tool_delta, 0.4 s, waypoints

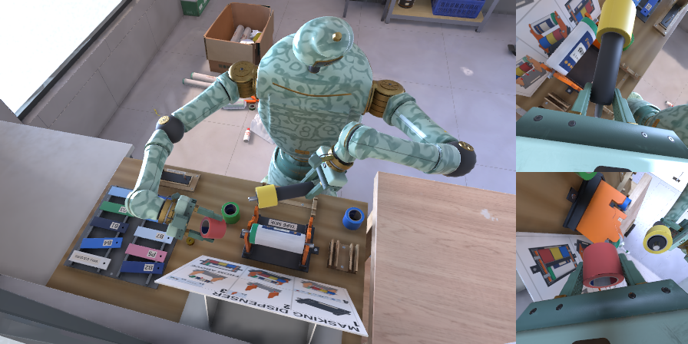R -151 813 370, 91 36 -20, 40 -64 66, 58. L 117 747 457, -49 87 -10, -20 0 98, 36. Base. Camera 956, -3 82 57, 100 3 0

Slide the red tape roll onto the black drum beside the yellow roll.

R483566520465467528490 L500500500500500500490 B500500500
